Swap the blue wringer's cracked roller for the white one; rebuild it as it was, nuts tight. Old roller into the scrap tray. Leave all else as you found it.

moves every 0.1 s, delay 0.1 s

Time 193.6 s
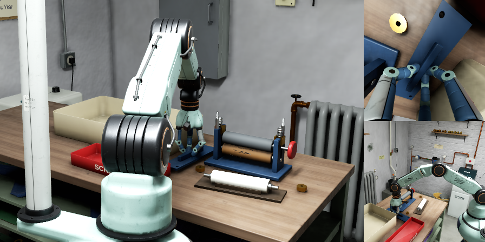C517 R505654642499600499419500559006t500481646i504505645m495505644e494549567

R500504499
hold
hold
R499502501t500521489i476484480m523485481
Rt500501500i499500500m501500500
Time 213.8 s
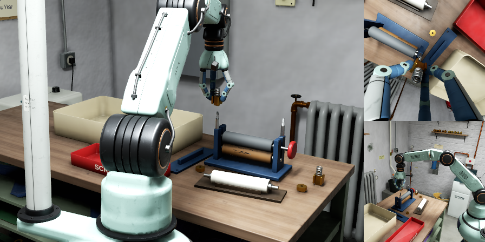C517 R523604634500600500415500553016t500467646i505505646m494505645e499528552

R477525462
R477526462
R476527462
R476527462
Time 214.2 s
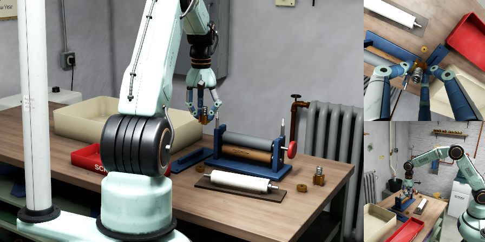C517 R513615617500600501415500552016t500467646i505505646m494505645e493517541

R477525462
R477525462
R477527463
R478530466
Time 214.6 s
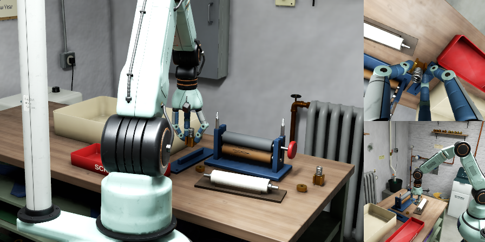C517 R502627600500600500415500553016t500467646i505505646m494505645e489511534

R481533470
R487534479
R493533488
R498526496
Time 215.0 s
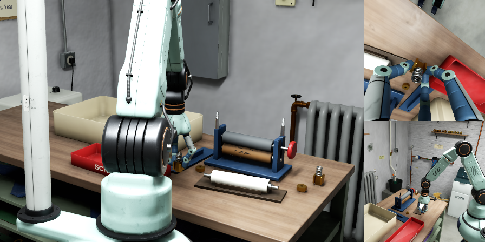C517 R494642588500600500415500552016t500467646i505505646m494505645e487511535

R500517499
R500508499
R500502500
hold
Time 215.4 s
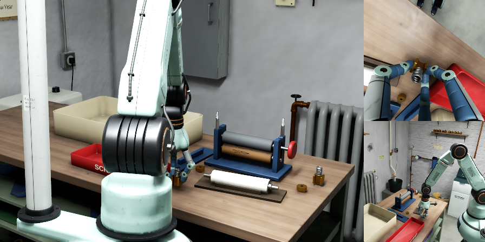C517 R493650587500600500415500553016t500467646i505505646m494505645e488515540

hold
hold
R500501500499500500500
R500504500499500499500
R500505500499500498500
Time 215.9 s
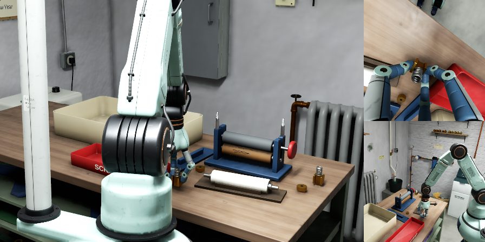C517 R494651587500600499415501553016t500467646i505505646m494505645e488515540

R500505500499500498500
R500505500
R499505500
R500505500
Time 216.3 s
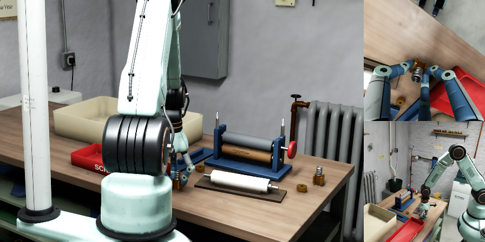C517 R493654587502600498415503553016t500467646i505505646m494505645e488517543

R500504500
R500500500t500518494
hold
hold
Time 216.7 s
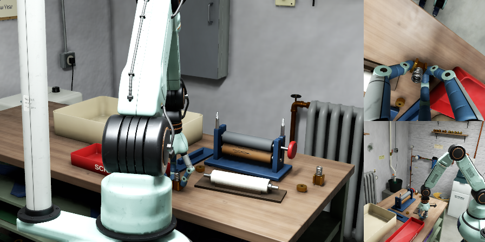C517 R493654587502600498415503553015t500467646i505505646m495505645e488517543

hold
R500500500
hold
Rt500517495i483489487m517489488
Rt500508498i492495495m508495495
R499500501t500499500i501500500m499500500
Rt500498500i502501500m498501500
R500499500t500496500i504502500m496502500
R500494500t500488500i518510500m482510501
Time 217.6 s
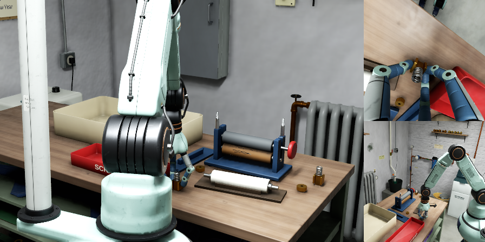C517 R493654587502600498415503553020t500465647i507506646m493506646e487518543

R501488500t500478500i531517500m470516501
R501482500t500485500i527514500m473514501
R500476500t500495500m483509500
R500476500t500506500
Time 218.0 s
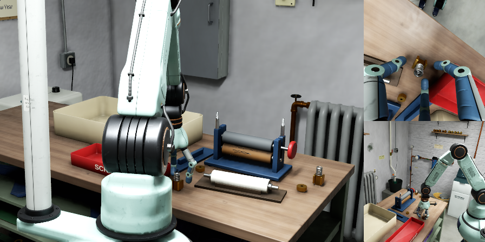C517 R494648587502600498415503553071t500446647i533520647m467520647e487513537

R500480500t500509500m498501500
R500488500t500509500
hold
Rt500503500
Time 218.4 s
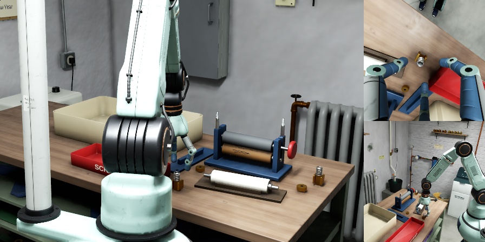C517 R493640587502600498415503553071t500454647i537522646m463522647e486511533

hold
R501500500t500498500i502501501m498501500
R507497504500505500500t500490500i508504501m491504500
R516493511500511500500i508504500
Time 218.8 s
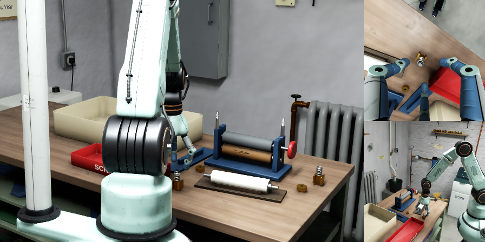C517 R494640587502600498415503553071t500456647i538522647m463522647e486511534

R528489518500518500500
R538486524500525500500
R542484527500528500500m499501500
R543483529501529500500
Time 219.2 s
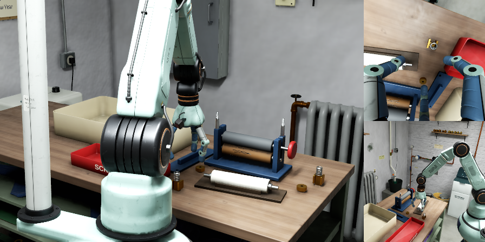C517 R507635596501600498436503577088t500448647i545526647m455526647e491512535

R543482528501529500500
R544482528501529500500
R543483528501529499500
R543483528501529499500
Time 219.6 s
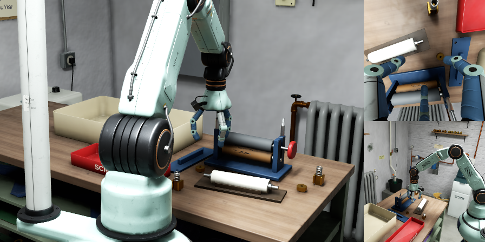C517 R526627608499600498475501597089t500447647i545526646m455526647e499517540

R544483529501529499500
R544483529501529499500
R543487528501529500500
R542492528501528499500
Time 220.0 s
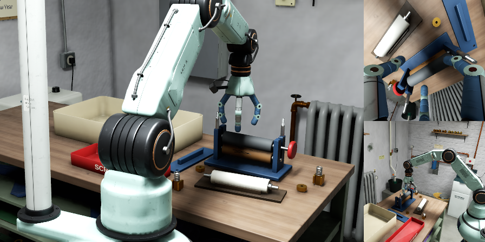C517 R546619621499600499520501598089t500447647i545526646m455526647e508527547

R533503522501524499500
R520515514501519499500
R509515506501511499500
hold
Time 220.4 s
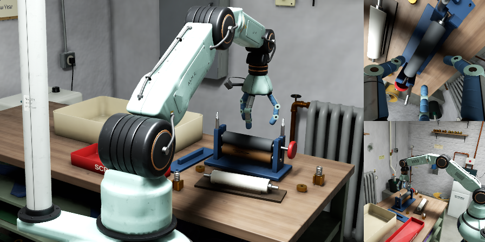C517 R558622629499600500551501586089t500447647i545526646m455526647e517541554

hold
R499510500
R499521500
R500527500
